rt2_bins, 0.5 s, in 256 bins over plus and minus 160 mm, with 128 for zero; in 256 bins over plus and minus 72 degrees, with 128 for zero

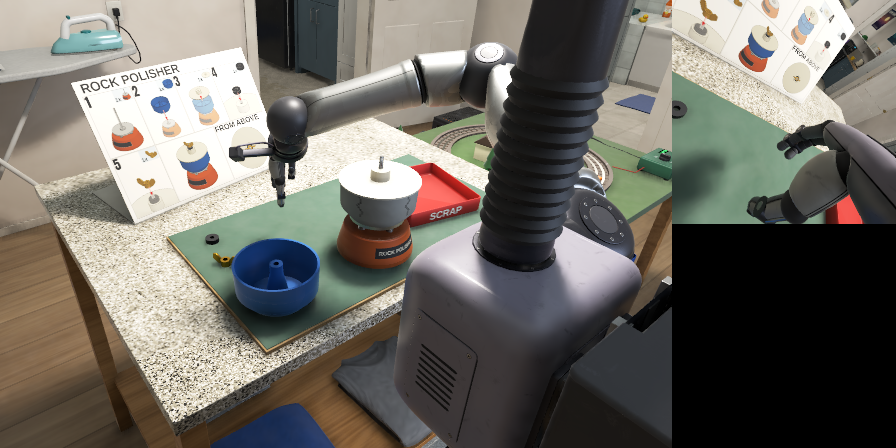R 571 -86 1008, 1 0 -100, 88 -47 1, 56, tips 13 5 104, 20 73 105, 5 73 105, -9 34 55. Base. Camera -136 346 1471, 66 -53 -54, -61 -79 3

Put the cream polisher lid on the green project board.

0 84 76 168 128 128 94 76 128 128 128 128 128 128 128 128 128 128 128 128 128 128 128
